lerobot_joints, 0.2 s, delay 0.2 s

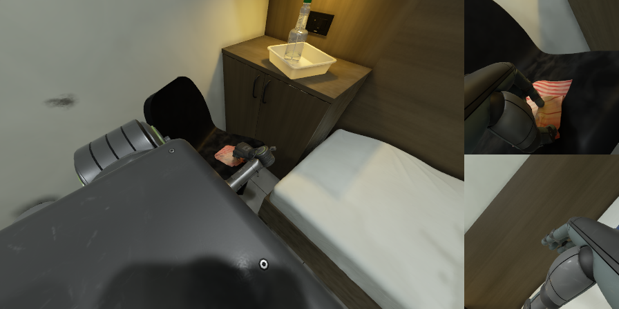R joints 2 51 93 145 -10 -10, 669 -519 761, 65 76 -1, 75 -65 13, 114, tips 18 -13 147, 25 124 148, 5 125 149, -15 125 145, -33 123 122. L joints 8 4 100 -48 -101 78, 508 437 462, 1 24 -97, -3 -97 -24, 21, tips 21 -30 147, 18 -86 150, 8 -52 88, -12 -48 78, -25 -47 70. Torso joints 480. Camera 102 54 1202, 40 46 -79, 76 -66 0
{"right_j1.pos": 1.8, "right_j2.pos": 51.4, "right_j3.pos": 92.7, "right_j4.pos": 145.5, "right_j5.pos": -9.9, "right_j6.pos": -9.7, "right_grip.pos": 100, "right_thumb_x.pos": 17.8, "right_thumb_y.pos": -12.6, "right_thumb_z.pos": 147.0, "right_index_x.pos": 25.1, "right_index_y.pos": 124.1, "right_index_z.pos": 148.4, "right_middle_x.pos": 4.7, "right_middle_y.pos": 124.6, "right_middle_z.pos": 149.1, "right_ring_x.pos": -14.9, "right_ring_y.pos": 125.1, "right_ring_z.pos": 144.7, "right_little_x.pos": -33.4, "right_little_y.pos": 122.9, "right_little_z.pos": 122.4, "left_j1.pos": 7.8, "left_j2.pos": 3.6, "left_j3.pos": 100.0, "left_j4.pos": -48.2, "left_j5.pos": -101.4, "left_j6.pos": 77.5, "left_grip.pos": 19, "left_thumb_x.pos": 20.7, "left_thumb_y.pos": -29.7, "left_thumb_z.pos": 147.3, "left_index_x.pos": 17.9, "left_index_y.pos": -85.7, "left_index_z.pos": 149.7, "left_middle_x.pos": 7.5, "left_middle_y.pos": -52.0, "left_middle_z.pos": 88.4, "left_ring_x.pos": -11.6, "left_ring_y.pos": -48.2, "left_ring_z.pos": 78.3, "left_little_x.pos": -25.1, "left_little_y.pos": -46.8, "left_little_z.pos": 70.3, "t1.pos": 480.5}

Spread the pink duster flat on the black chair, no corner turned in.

{"right_j1.pos": 1.8, "right_j2.pos": 51.4, "right_j3.pos": 92.7, "right_j4.pos": 145.0, "right_j5.pos": -9.9, "right_j6.pos": -9.2, "right_grip.pos": 100, "right_thumb_x.pos": 17.7, "right_thumb_y.pos": -12.6, "right_thumb_z.pos": 147.0, "right_index_x.pos": 25.1, "right_index_y.pos": 124.1, "right_index_z.pos": 148.4, "right_middle_x.pos": 4.7, "right_middle_y.pos": 124.6, "right_middle_z.pos": 149.1, "right_ring_x.pos": -14.9, "right_ring_y.pos": 125.1, "right_ring_z.pos": 144.7, "right_little_x.pos": -33.4, "right_little_y.pos": 122.9, "right_little_z.pos": 122.4, "left_j1.pos": -0.2, "left_j2.pos": -0.9, "left_j3.pos": 108.0, "left_j4.pos": -51.6, "left_j5.pos": -95.5, "left_j6.pos": 71.5, "left_grip.pos": 25, "left_thumb_x.pos": 16.5, "left_thumb_y.pos": -21.5, "left_thumb_z.pos": 148.3, "left_index_x.pos": 17.6, "left_index_y.pos": -85.6, "left_index_z.pos": 149.6, "left_middle_x.pos": 7.5, "left_middle_y.pos": -52.1, "left_middle_z.pos": 88.7, "left_ring_x.pos": -11.7, "left_ring_y.pos": -48.3, "left_ring_z.pos": 78.2, "left_little_x.pos": -25.6, "left_little_y.pos": -47.0, "left_little_z.pos": 69.7, "t1.pos": 480.3}
